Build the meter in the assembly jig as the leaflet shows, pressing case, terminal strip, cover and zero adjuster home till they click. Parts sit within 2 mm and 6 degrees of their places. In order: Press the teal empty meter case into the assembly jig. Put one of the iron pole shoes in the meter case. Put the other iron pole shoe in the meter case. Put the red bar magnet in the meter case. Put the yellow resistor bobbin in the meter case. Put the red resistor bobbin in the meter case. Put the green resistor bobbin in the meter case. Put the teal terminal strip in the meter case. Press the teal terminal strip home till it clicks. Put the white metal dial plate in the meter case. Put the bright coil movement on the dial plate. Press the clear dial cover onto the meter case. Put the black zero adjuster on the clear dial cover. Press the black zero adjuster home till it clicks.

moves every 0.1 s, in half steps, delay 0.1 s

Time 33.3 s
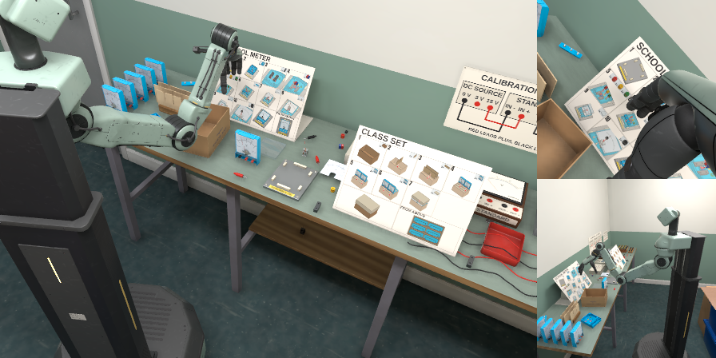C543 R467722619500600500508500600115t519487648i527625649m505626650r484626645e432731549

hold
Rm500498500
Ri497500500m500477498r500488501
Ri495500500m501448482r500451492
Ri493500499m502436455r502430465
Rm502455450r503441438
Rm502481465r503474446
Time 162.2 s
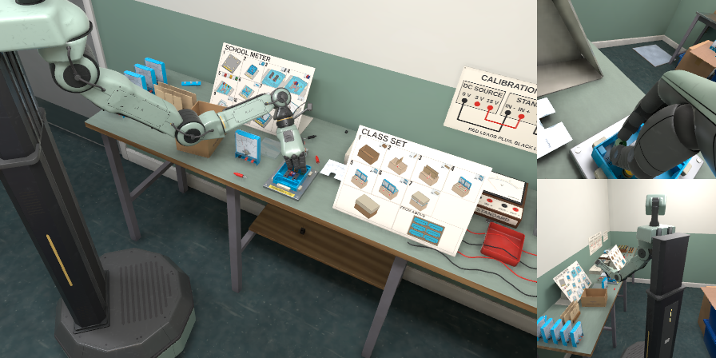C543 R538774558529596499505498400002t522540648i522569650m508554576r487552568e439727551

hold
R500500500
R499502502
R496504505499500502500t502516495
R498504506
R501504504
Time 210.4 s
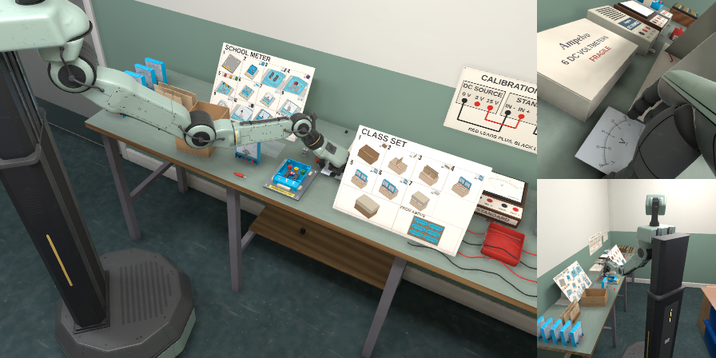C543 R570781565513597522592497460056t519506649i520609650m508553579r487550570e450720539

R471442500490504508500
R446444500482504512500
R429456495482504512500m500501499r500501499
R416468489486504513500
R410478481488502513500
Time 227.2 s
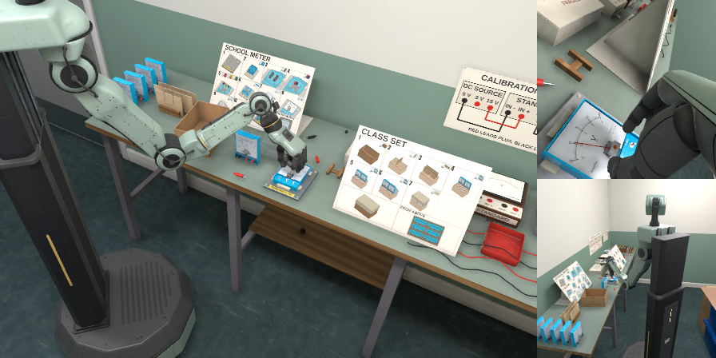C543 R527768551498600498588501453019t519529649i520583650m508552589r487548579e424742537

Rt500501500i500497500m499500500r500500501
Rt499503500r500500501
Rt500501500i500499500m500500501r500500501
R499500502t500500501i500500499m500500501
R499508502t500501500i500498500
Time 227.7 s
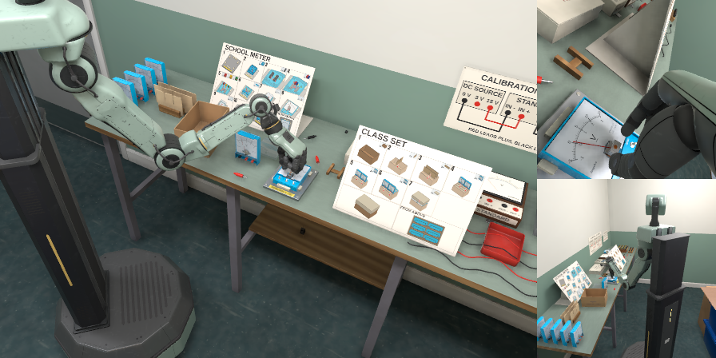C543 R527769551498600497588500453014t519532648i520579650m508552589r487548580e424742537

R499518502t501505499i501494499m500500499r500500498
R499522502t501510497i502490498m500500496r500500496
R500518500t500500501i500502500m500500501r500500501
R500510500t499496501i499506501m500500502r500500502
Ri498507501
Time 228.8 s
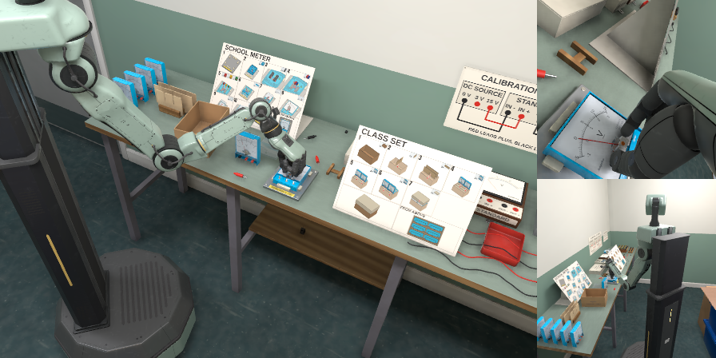C543 R527773552498600497588500453009t519536649i521577650m508552590r487548579e422743537

Rt500504500i501495500
Rt500500499i500499500
Rt500504498i500495498m500500499r500500499
Rt501509497i501490496m500499496r500500496
Rt501512497i502488496
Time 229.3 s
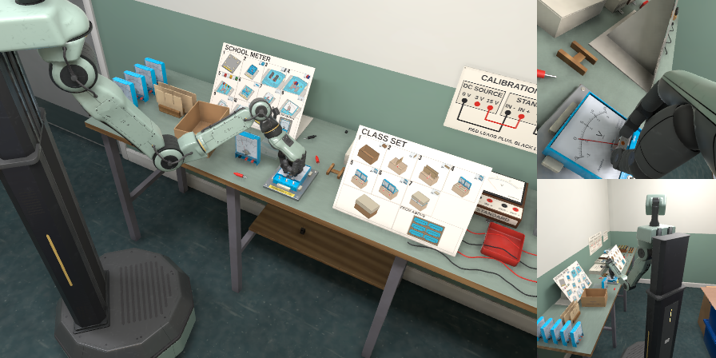C543 R527773551498600497588500453005t519538648i521573650m508552589r487548579e422743537

Rm500500496r500500496
Rm500500496r500500497
Rm500500496r500500497
Rm500500496r500501497
hold
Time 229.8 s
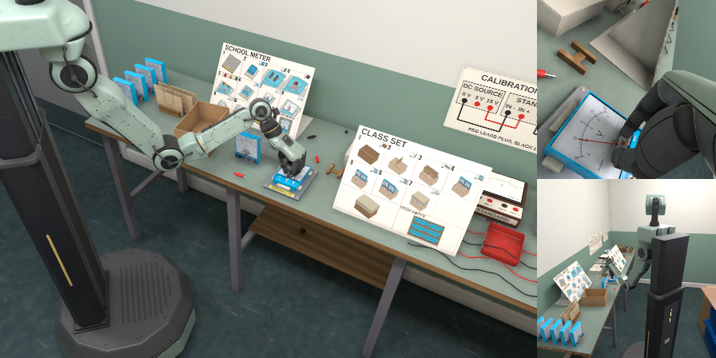C543 R527773551498600497588500453003t519539648i521572649m508552582r487548573e422743537

R500500500505502497500m500500496r500501497
R499498498507504496500
R499498496510504494500m500500497r500501497
R499498496510502494500m500501498
R497498495510504494500
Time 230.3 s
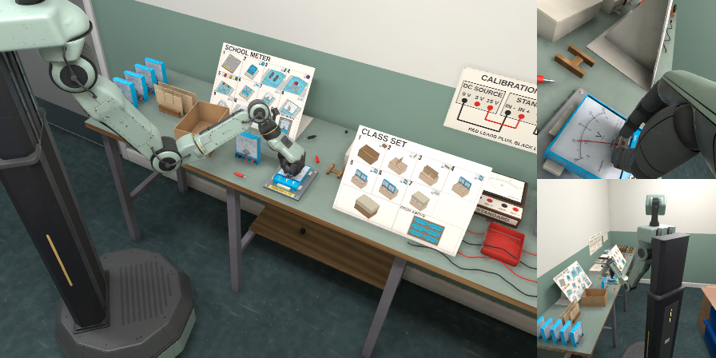C543 R527773551502600503587500451004t519539648i521572649m508552577r487550569e421744536

R497500497507504496500m500502499r500501499
R501500498505502497500
hold
R500502500
hold
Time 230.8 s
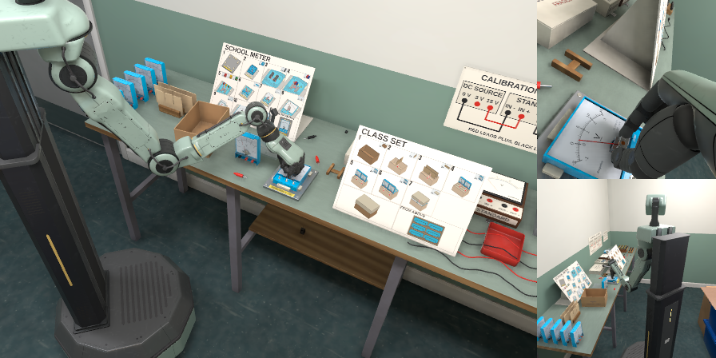C543 R527773551505600508586500449005t519539648i521572649m508554576r487551567e419745534

hold
R500502500
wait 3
R498500499
hold
R498500499
hold
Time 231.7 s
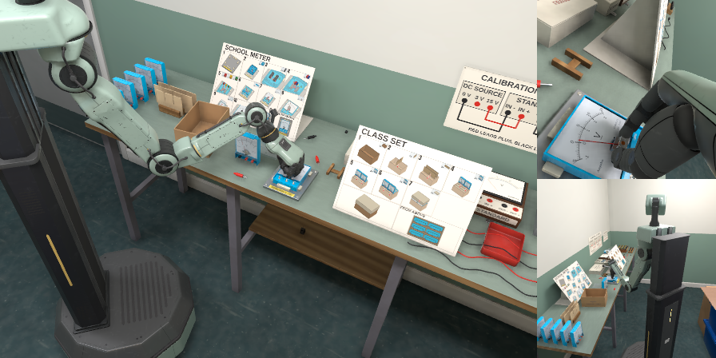C543 R527773551505600508586500449005t519539648i521572649m508554576r487551567e419746534

hold
Rt502508498i501492498
Rt500503499i500497499
Rt500499500i500501500
hold
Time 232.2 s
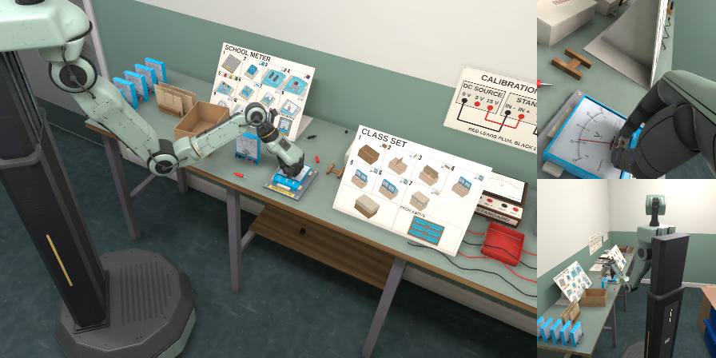C543 R527773551505600508586500449005t519539648i521573650m508554576r487551567e418746534

Rt500499500i500501500
Rt500499500i500501500
Rt500499500i500502500
Rt500499500
hold
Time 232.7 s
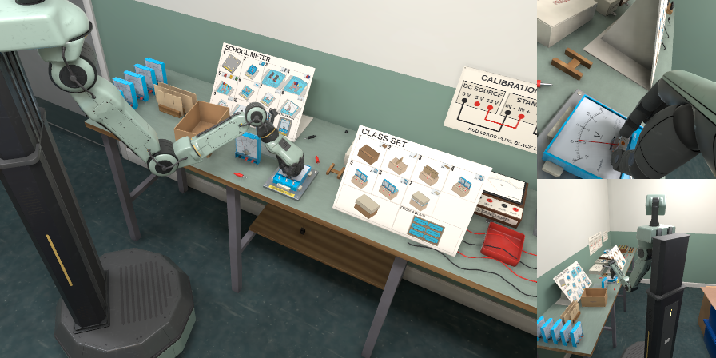C543 R527773551505600508586500449008t519537648i521574650m508554576r487551567e418746534

hold
Ri499501500
hold
R500498500
R500496500
R500494500t500499500m500499503r500499503
R498480501i500501500m500499504r500497507
R498464501t501498500m500499509r500498509
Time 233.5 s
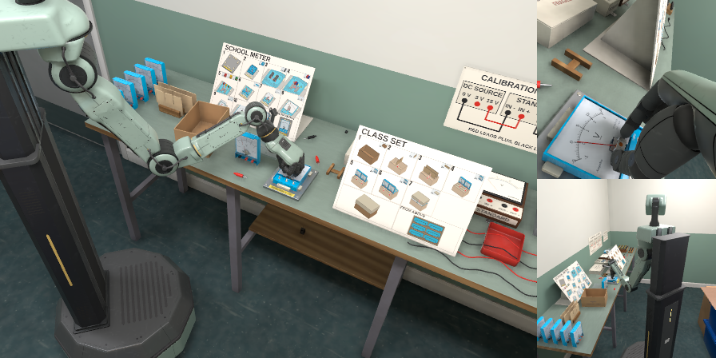C543 R527773551505600508586500449010t519536648i521576650m508554577r487551568e419746534

R493462504i500501500m500500506r500499507
R488468507m500500503r500500505
R492480506t500500501m500500503
Rr500500502
hold
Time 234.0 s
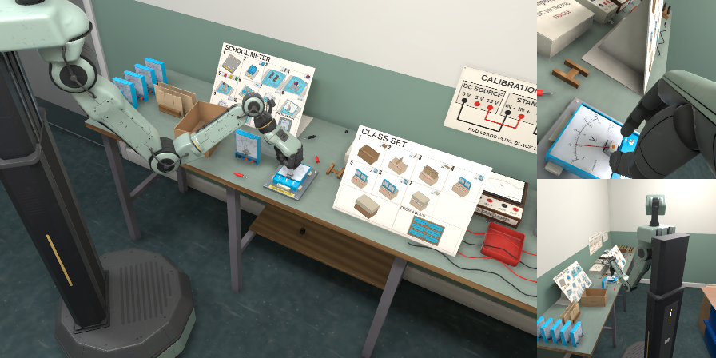C543 R525764552505600508586500449012t520534648i521578650m508553585r487549579e420745535

Rm499500503
R499500502t500498500i500502501
R502492517496498499500t500494500i499506501
R505488536490498499500t500491500i499509500m500500501
R505496564485498500500t500489500i499510500
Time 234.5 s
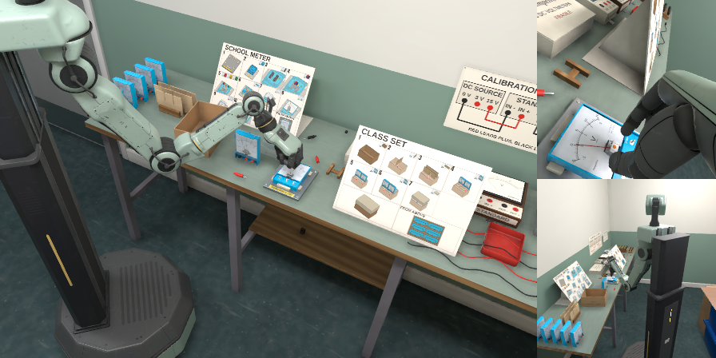C543 R525764553505600507586499450015t520532649i521580650m508553589r487549580e420744536

R505508586485496502500t500489500i499511500
R497512595484496504500t500489500i499511500
R486514596485496508500t500489500i500511500
R473516592485498510500t500489500i500511500
R460518586485498510500t500489500i500511500
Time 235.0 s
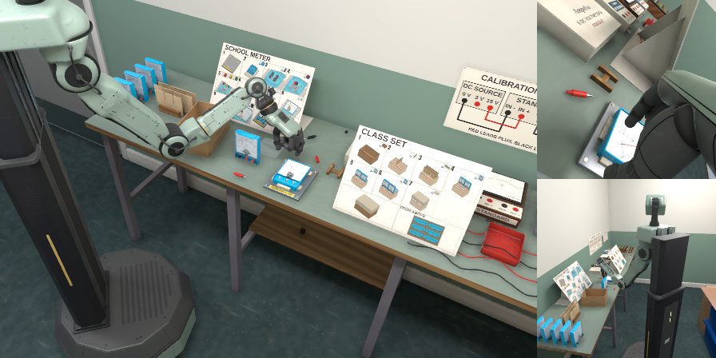C543 R524765575501600492588495453040t519515649i519597650m508552590r487549580e425738549

R451522580487498511500t500489499i500510499
R448524569487498511500t500489499i500510499
R455526552487498509500t500489500i500511500
R470524535492498508500t500489500i500507501
R485516517i500506500
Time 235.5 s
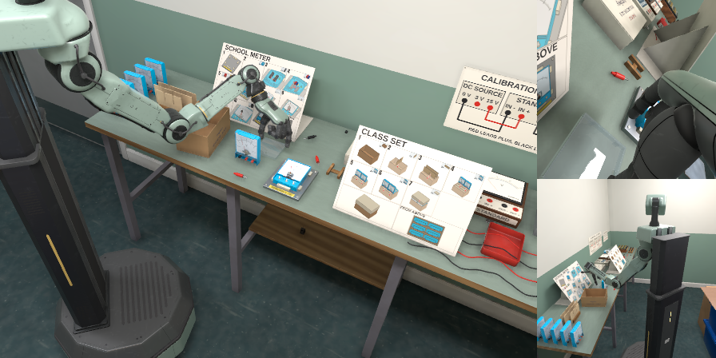C543 R511772595492597478589497455067t519498649i519616650m508552590r487549580e423734563

R497506503499500502500
R500500500
hold
R500502500
R499520502
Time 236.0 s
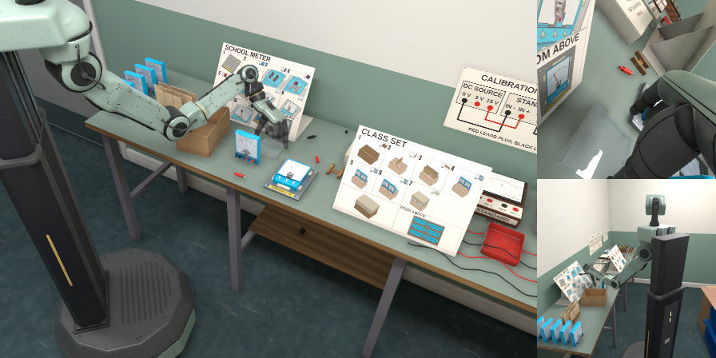C543 R509774597490597476589498455077t519491649i519621649m508552590r487549580e423733564

R498536501500502500500
R498538501
R500532500
R500518500
hold
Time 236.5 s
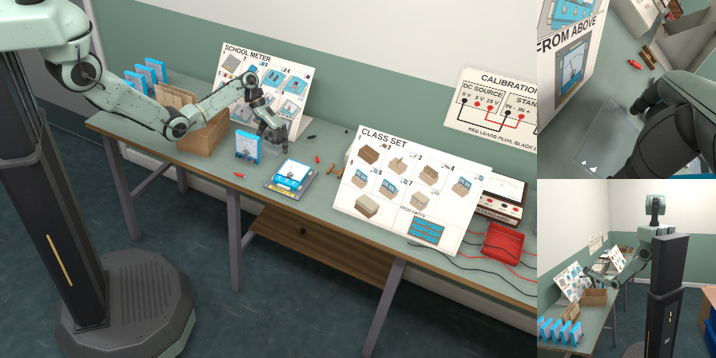C543 R509782598490597476589498454077t519491649i519621649m508552590r487549580e423733564

hold
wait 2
Rt500504500i500495500
Rt500508500i500491500
Rt500510500i500489500
Rt500509500i500495500
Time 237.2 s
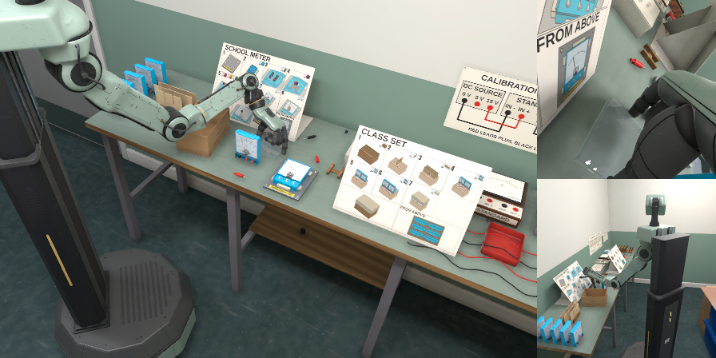C543 R509782598490597476589498454067t519496649i519614650m508552590r487549580e422733564

Rt500505500i500496500
Rt500506501i500492501
Rt501516501i501480501m500500497r500500497
Rt501528501i502471500m500500496r500500496
Rt501530500i502471499
Rt501531500i502471499m500500496r500500497
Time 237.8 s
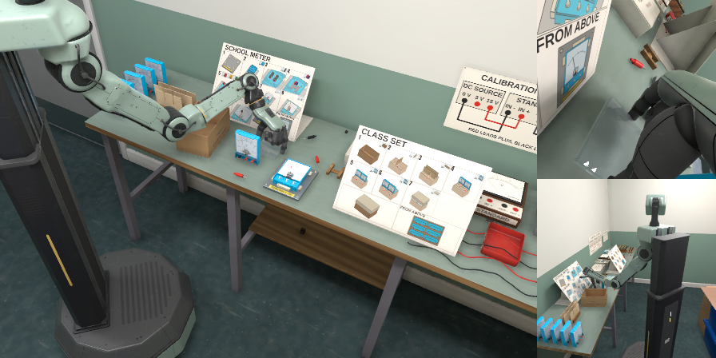C543 R509782598490597476589498454062t519499649i519608650m508553587r487549577e423733564

Rt502532499m500500496r500500497
Ri503470498m500500496r500500497
Rm500500496r500501497
R501488498501500498500m500500496r500501497
R501464498504500495500t501530500i502471499r500501497
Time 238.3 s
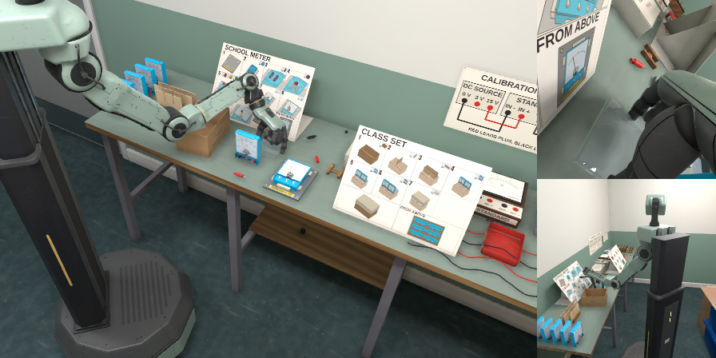C543 R509782598490597476589498454061t519500649i520608650m508553581r487549572e423733564

R511442491509498484500t501529500i502472499m500501497r500501497
R530430475514498471500
R547434459513498468500
R563448445506500477500m500501499r500501499
R566466433500502492500
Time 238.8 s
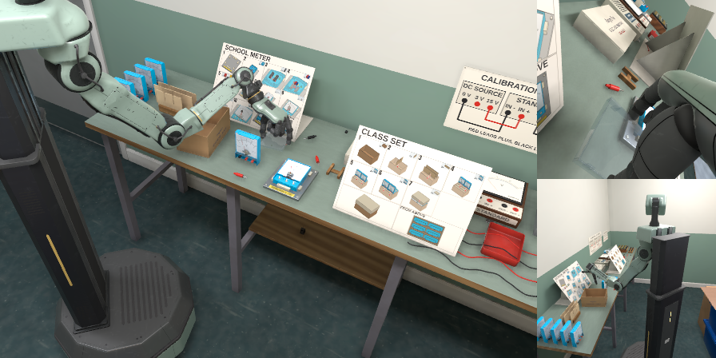C543 R516767593508599485588486455062t519500649i520608650m508554577r487551568e419738558

R559478421495502505500
R547488411492502514500
R533498401490504522500
R521510406492504523500
R514524419492502521500
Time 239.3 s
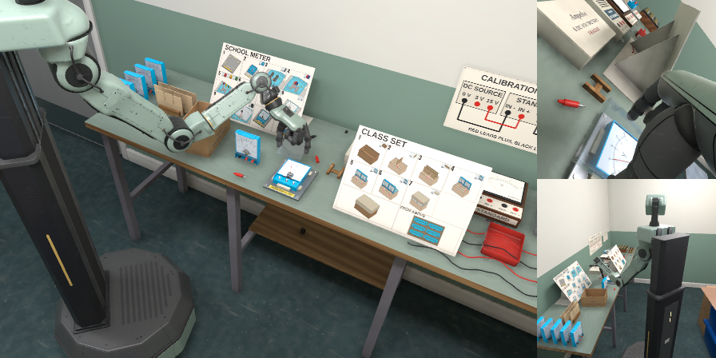C543 R530762570501598480588490454062t519500649i520608650m508555576r487551568e430735551

R509532444493502517500
R502536476
R499528498
R498512501
hold
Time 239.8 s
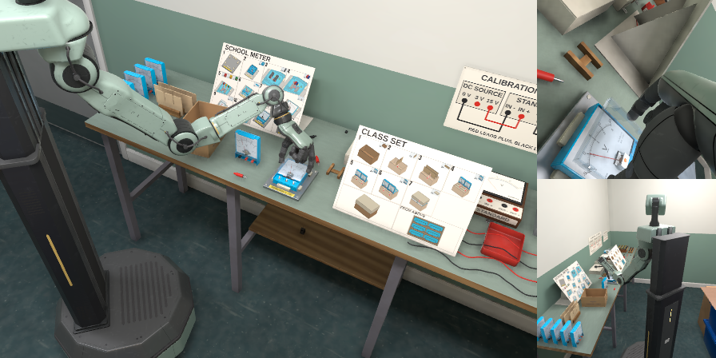C543 R532770557489597477588499452062t519500649i520608650m508555576r487551568e433734547

hold
R501506504
R500510508
R498506506
hold
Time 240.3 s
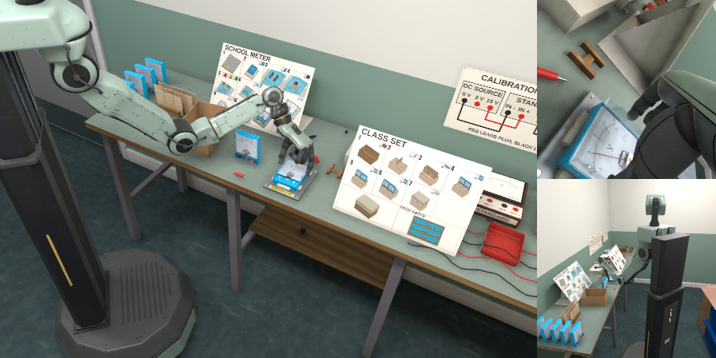C543 R532771558489597476588498452062t519500649i520608650m508555576r487551568e433734547

hold
hold
R500500500502500501500
R498504499
R498504499
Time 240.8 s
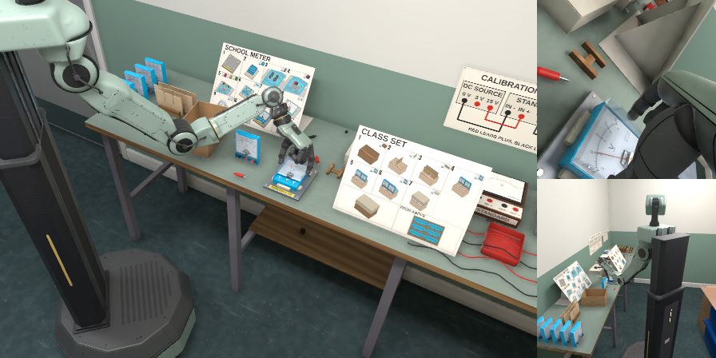C543 R532772558489597477588499452062t519500649i520608650m508555576r487551568e433734547

R502504501
R501502502t502529500i501472499
hold
R498500501
R498500499
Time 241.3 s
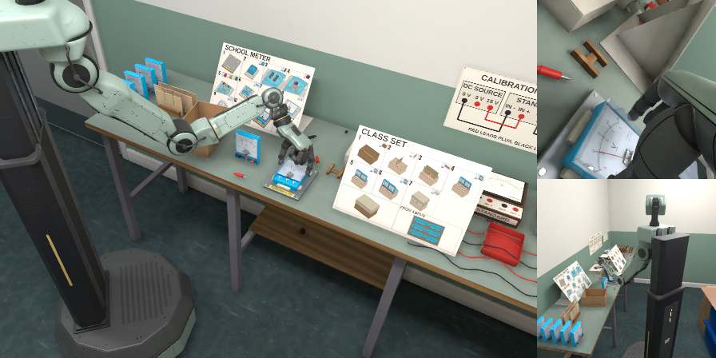C543 R531773558489597477588499452062t519500649i519608650m508555576r487551568e432734547

R499502498
R501502498
Rt501530500
R502500501
hold
hold
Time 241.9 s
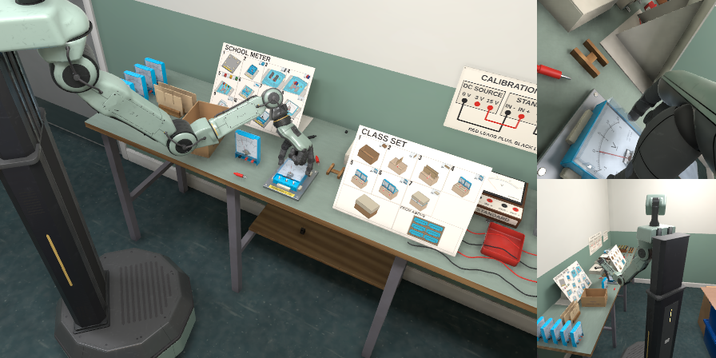C543 R531773558489597477588499452062t520500649i518608650m508555576r487551568e432734547

hold
R500500500
hold
Rt500531500i503471499
hold
R500504500t500539498i504463497
R500508500t501541497i504461496
R498510499
R498514499
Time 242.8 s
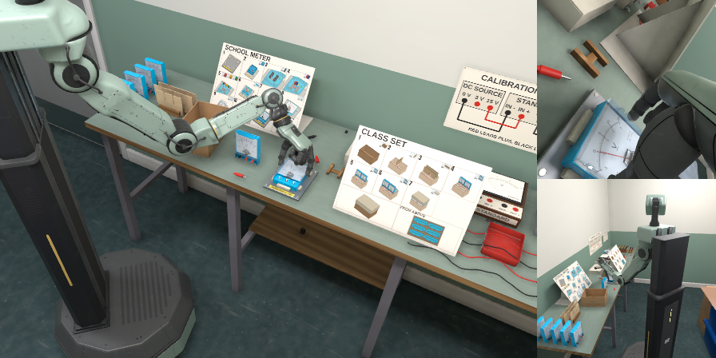C543 R531773558489597477588498452062t519500649i519608650m508555576r487551568e432734547

R500518500
R500522500
R499526498
R499530498
R499534498
